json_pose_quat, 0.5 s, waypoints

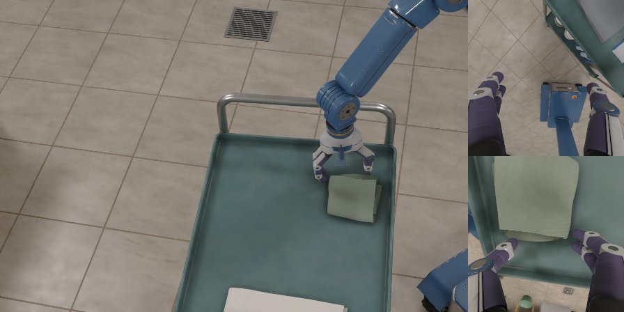R 553 -321 837, -7 5 -100, 84 -54 -9, 87, tips 0 -54 146, 12 50 147, -12 50 147. L 659 225 826, 0 0 -100, 0 -100 0, 126, tips 0 75 145, 12 -74 147, -12 -74 147. Camera 1274 558 2261, -29 -57 -77, -85 52 -7
{"right": {"position": [0.553, -0.321, 0.837], "rotation": [0.040, -0.877, -0.479, 0.018], "gripper": 0.087, "thumb": [0.000, -0.054, 0.146], "index": [0.012, 0.050, 0.147], "middle": [-0.012, 0.050, 0.147]}, "left": {"position": [0.659, 0.225, 0.826], "rotation": [0.000, 1.000, 0.000, -0.002], "gripper": 0.126, "thumb": [0.000, 0.075, 0.145], "index": [0.012, -0.074, 0.147], "middle": [-0.012, -0.074, 0.147]}}

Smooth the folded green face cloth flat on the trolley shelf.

{"right": {"position": [0.555, -0.330, 0.868], "rotation": [0.006, -0.884, -0.467, 0.000], "gripper": 0.090, "thumb": [0.000, -0.054, 0.145], "index": [0.012, 0.053, 0.147], "middle": [-0.012, 0.053, 0.147]}, "left": {"rotation": [0.000, 1.000, 0.000, -0.001]}}
